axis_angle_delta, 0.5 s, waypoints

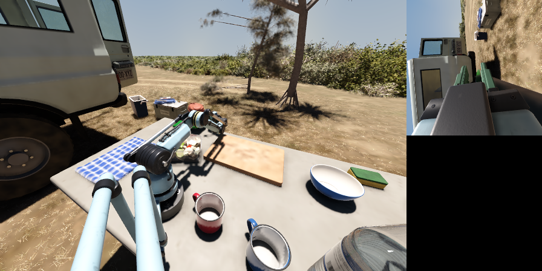R 396 551 72, -17 97 -15, 22 -11 -97, 31. Camera 31 -356 489, 30 80 -52, 94 -35 0

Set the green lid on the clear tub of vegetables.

position: 0.0 0.0 0.0; rotation: -0.58 -0.82 0.03 0.1; gripper: 1.5
